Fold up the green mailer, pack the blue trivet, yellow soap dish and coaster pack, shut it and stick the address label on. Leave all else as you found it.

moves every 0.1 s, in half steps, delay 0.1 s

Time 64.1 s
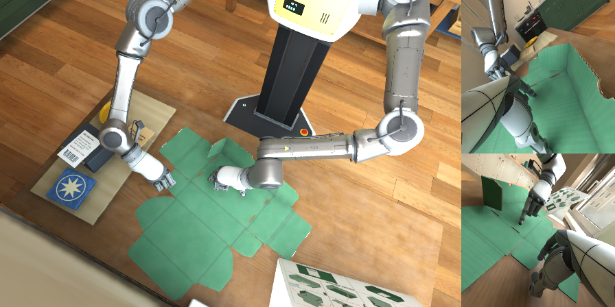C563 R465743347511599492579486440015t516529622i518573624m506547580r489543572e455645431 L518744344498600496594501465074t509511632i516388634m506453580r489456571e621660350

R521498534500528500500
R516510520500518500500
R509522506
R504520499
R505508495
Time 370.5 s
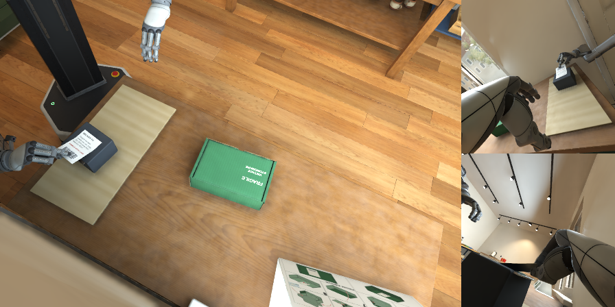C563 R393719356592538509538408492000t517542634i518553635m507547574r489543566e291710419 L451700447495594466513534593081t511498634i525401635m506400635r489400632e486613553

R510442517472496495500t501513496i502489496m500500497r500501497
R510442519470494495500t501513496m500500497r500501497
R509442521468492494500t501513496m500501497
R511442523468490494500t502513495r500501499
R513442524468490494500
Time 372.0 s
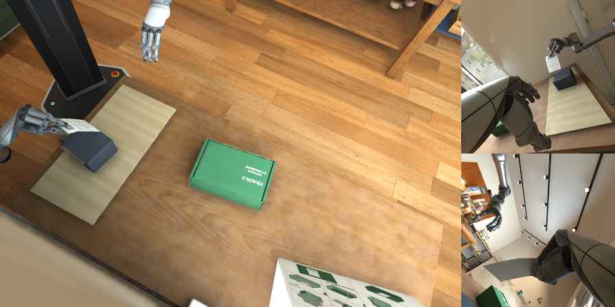C563 R399692364594533503529413541000t517542634i518554635m507549567r489547560e289704412 L451700447495594466513534593081t511498634i525401635m506400635r489400632e486613553

B502509495
B503513493
R501498502498500500500 B503517491
B504521489
B505524487
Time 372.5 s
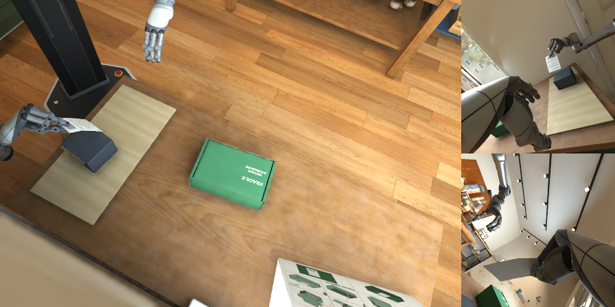C563 R400692365594533501530413540000t517542634i518554635m507549567r489547560e292704416 L454700446494594467515534593081t511498634i525401635m506400635r489400632e492613552

B506528485
B506531482
B507535480
B508538479
B509542477
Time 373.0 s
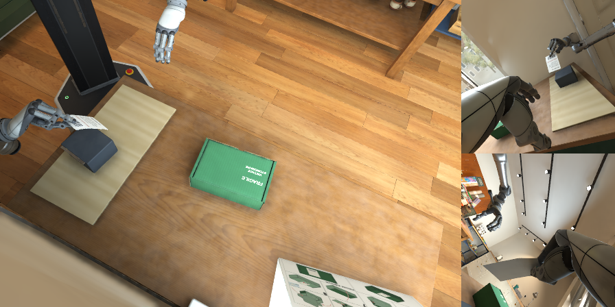C563 R404692368594533495532413539000t517542634i518554635m507549567r489547560e299704425 L463700446492594467521534592081t511498634i525401635m506400635r489400632e507613549

R501498502 B509545475
B510548474
B511550472
B511554470
B512557469
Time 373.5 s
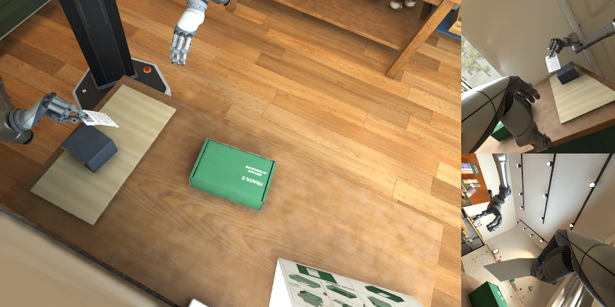C563 R413692373593533486536413535000t517542634i518554635m507549567r489547560e316704442 L479699445489594468530534589081t511498634i525401635m506400635r489400632e536613541

B513559468
B514561466
B514563464
B514566463
B515567463
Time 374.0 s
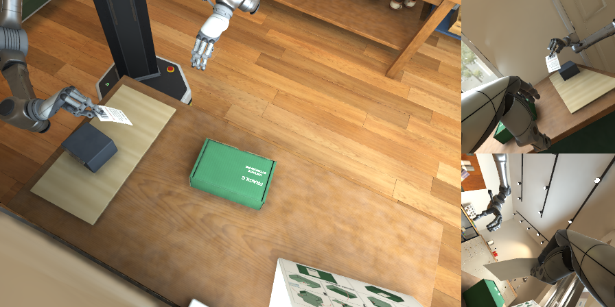C563 R422692377591533475539413531000t517542634i518554635m507549567r489547560e331704455 L496700441485594469540534585081t511498634i525401635m506400635r489400632e561613532

B515569462
B516570461
B516572460
R500498502 B517573459
B517575458
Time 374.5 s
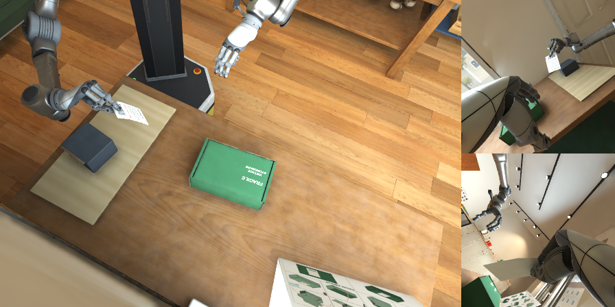C563 R434692381587533463543413525000t517542634i518554635m507549567r489547560e356704471 L516700434481594472552534579081t511498634i525401635m506400635r489400632e593613514

B517575459
B517576458
B517576457
B517576457
B517577458
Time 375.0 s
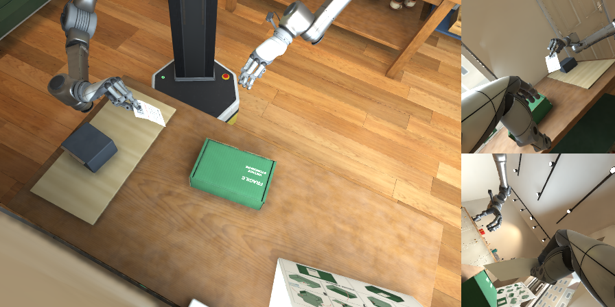C563 R450692383579533448547414517000t517542634i518554635m507549567r489547560e390704486 L539700421476594476564534569081t511498634i525401635m506400635r489400632e632613484

B517576458
B517576458
B517575458
B517575458
B517574459
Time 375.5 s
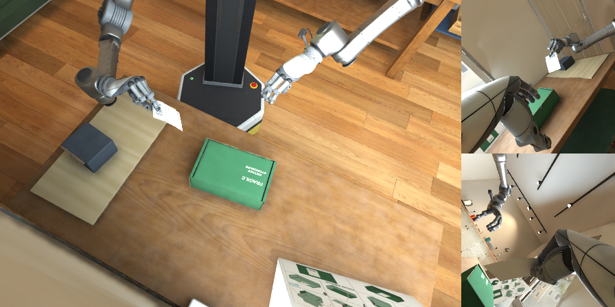C563 R464692383570533437549414510000t517542634i518554635m507549567r489547560e421704494 L558700406473594480574534558081t511498634i525401635m506400635r489400632e660613455

B517573460
B516570461
B515569461
B515569462
Rt503514495i501490496 B515567463
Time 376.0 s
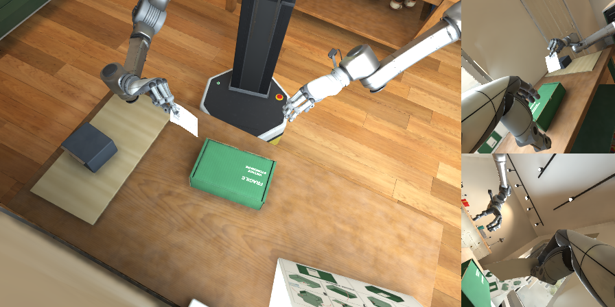C563 R477692380560533427550413502000t517542634i518554635m507549567r489547560e451704497 L574700390470594484582534546081t511498634i525401635m506400635r489400632e681613423

B514564464
B514562465
B513560467
B512558468
B512555470
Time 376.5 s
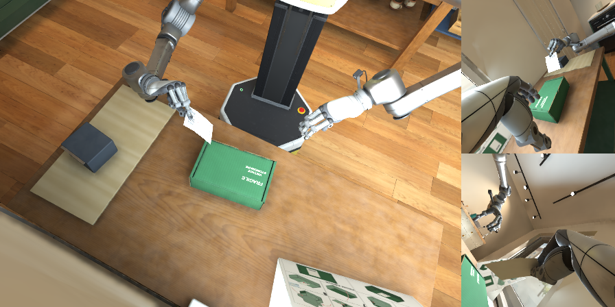C563 R487692377551533420550414496000t517542634i518553635m507549567r489547560e472704496 L584700375468594487587534536081t511498634i525401635m506400635r489400632e693613399

B512552471
B511549473
B509546474
B509543476
B508540478
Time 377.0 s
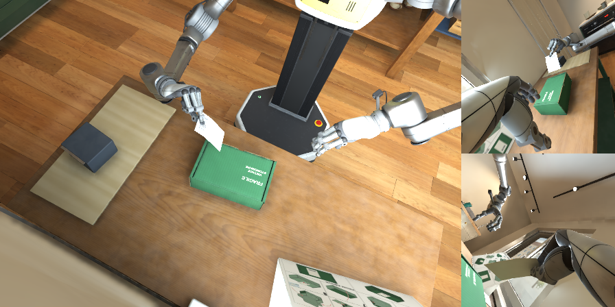C563 R496692373541533415549414491000t517542634i518553635m507549567r489547560e496704492 L593700359467594491590534526081t511498634i525401635m506400635r489400632e704613369

B507536480
B507533482
B506530483
B505526485
B504522488
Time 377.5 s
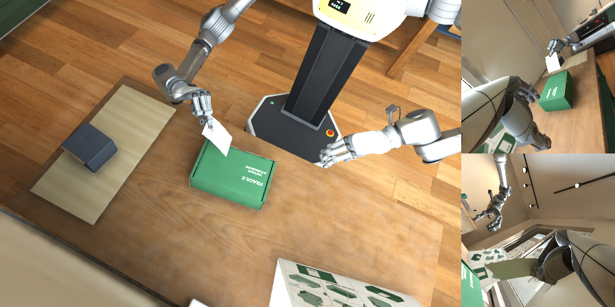C563 R502692370535533412549414487000t517542634i518553635m507549567r489547560e510704489 L597700349467594494592534520081t511498634i525401635m506400635r489400632e709613352

B504519490
B503515492
B502511494
B501507496
hold
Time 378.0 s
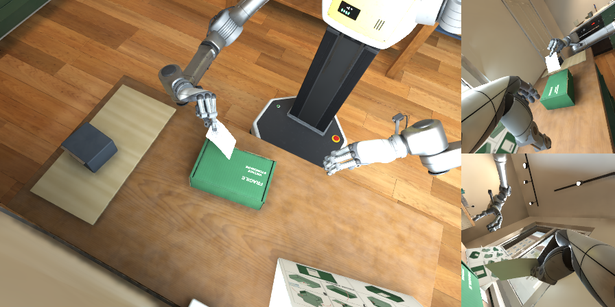C563 R504692368533533411548414486000t517542634i518553635m507549567r489547560e515704487 L599700345466594495593534517081t511498634i525401635m506400635r489400632e710613345

hold
hold
Rt504515495i502491497
hold
hold
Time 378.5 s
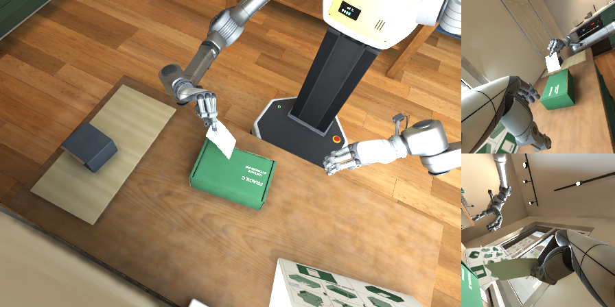C563 R504692368533533411548413486000t517542634i518553635m507549567r489547560e515704487 L599700345466594494593534517081t511498634i525401635m506400635r489400632e710613345

Re491492502
Re470476515
Re451458525
Re446450526
Rt504513495i501489496e447446522
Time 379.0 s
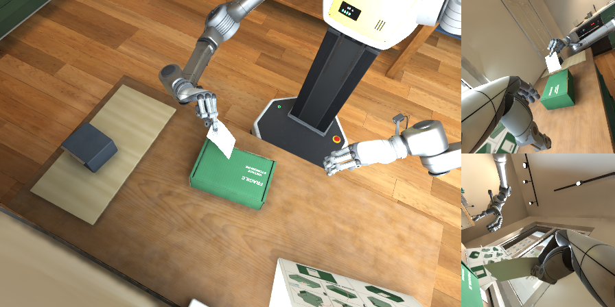C563 R504692368533533411548413486000t517543634i519555636m507549567r489547560e507697492 L599700345466594494593534517081t511498634i525401635m506400635r489400632e710613345

Rt504513495e449442516
Rt504513495e452438511
R501496502t504514495e455436506
Rt504514495e457434500
Rt504514495e458432496
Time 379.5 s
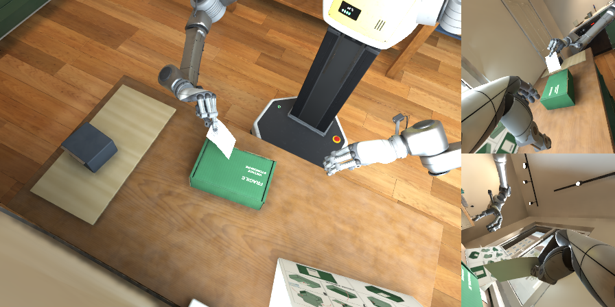C563 R504692368533533411548413486000t517543634i519555635m507549567r489547560e494681496 L599700345466594494593534517081t511498634i525401635m506400635r489400632e710613345

R501498502t504515494i501488495e462428489
Rt505515494e465426483
Rt504515494e469424476
Rt504514495i502487495e474426473
Rt504513495e477424466
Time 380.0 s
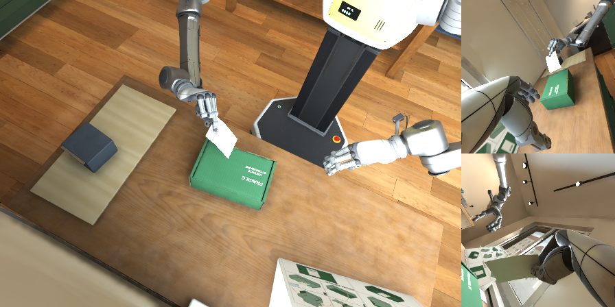C563 R504692368533532411548413486000t518544633i518556636m507549567r489547560e487665494 L599700345467594494593534517081t511498634i525401635m506400635r489400632e710613345

Rt504513495e481426458
Rt504513495e486426454
Rt504513495e492440455
Rt504513495
Rt504513495
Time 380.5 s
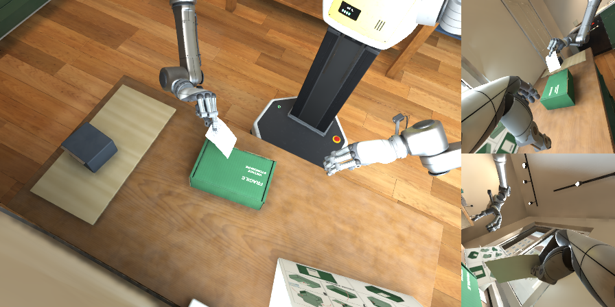C563 R504692368533532411548413486000t518544633i518556636m507549567r489547560e482645484 L599700345466594494593534517081t511498634i525401635m506400635r489400632e710613345

hold
R501498502
hold
R506498501495510495500
R512498501488522489500
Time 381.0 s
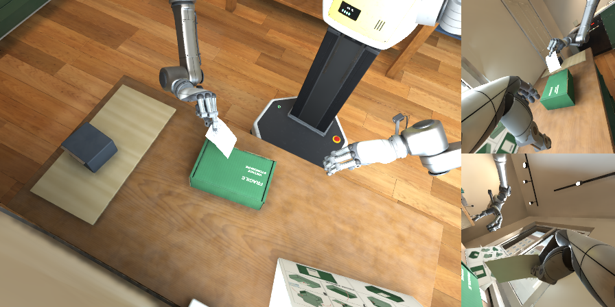C563 R504692368532532411548413486000t518544633i518556636m507549567r489547560e482646485 L599700345466594494593534517081t511498634i525401635m506400635r489400632e710613345

R516498500485528486500
R518498500483530484500e508542510
R519498498483532484500
R519498498485532486500
R519498498486532488500
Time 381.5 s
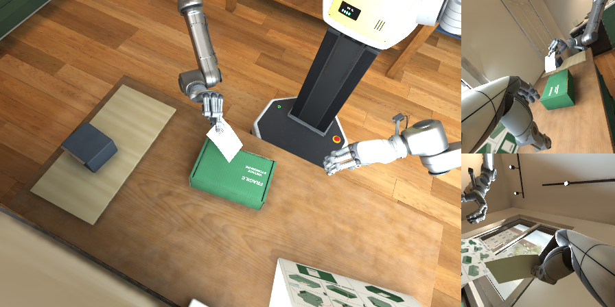C563 R507691367511517402531406487000t518544633i518556636m507549567r489547560e484657490 L599700345466594494593534517081t511498634i525401635m506400635r489400632e710613345

R519498496488534491500
R520500494490534491500
R520500494493534494500
R520500494495536497500e516536483
R522502495497538497500
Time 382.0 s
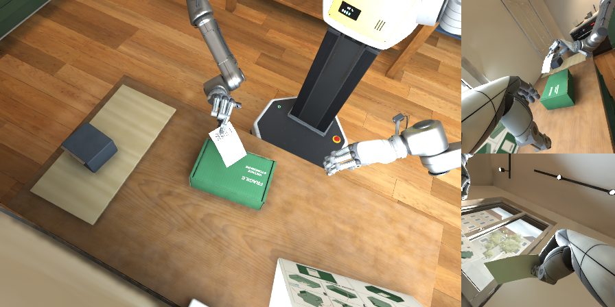C563 R510691366485508402521403488000t518544633i518556636m507549567r489547560e487666490 L599700345466594494593534517081t511498634i525401635m506400635r489400632e710613345

R522502493498538500500
R523504491500536500500
R521504491502536500500
R521502491504536499500
R520504493507536498500
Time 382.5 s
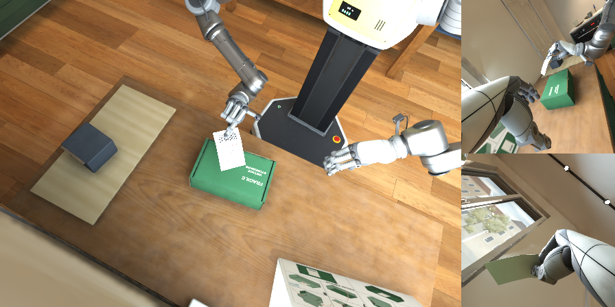C563 R515693363450508414515403482000t518544633i518556636m507549567r489547560e495680482 L599700345466594494593534517081t511498634i525401635m506400635r489400632e710613345

R519504490509536498500e533534457
R517504490511536498500t503512496i503486495e534530453
R515504489511534497500e536528453
R514506491514534495500
R514504491518532494500
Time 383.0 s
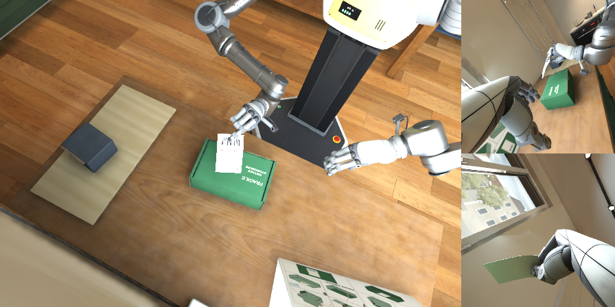C563 R518695361426517435505405470000t517544634i520555636m507549567r489547560e504688471 L599700345466594495593534517081t511498634i525401635m506400635r489400632e710613345

R515506489518532494500t503514495
R513506489518532494500
R513506489520532493500
R513506491520530493500
R508504494514522495500t504514495i500486495e537518468
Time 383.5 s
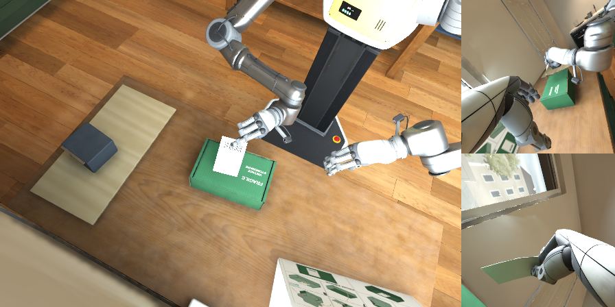C563 R521697359412530463488411455000t517544634i520555636m507549567r489547560e515694459 L599700345466594494593534517081t511498634i525401635m506400635r489400632e710613345

Rt504514495
Rt505514495
Rt505514495i502488496
Rt505515495
Rt505515495
